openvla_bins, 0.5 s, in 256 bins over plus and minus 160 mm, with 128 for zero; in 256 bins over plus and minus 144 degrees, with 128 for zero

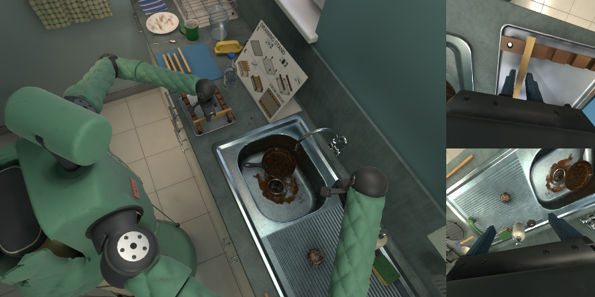R 364 190 950, -1 49 87, -16 -86 48, 110. L -76 -151 1474, 0 49 87, -41 -80 45, 22. Base. Camera 2140, 0 -49 -87

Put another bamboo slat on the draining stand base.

128 128 128 128 128 128 255 125 112 109 128 127 127 51 128 128 128
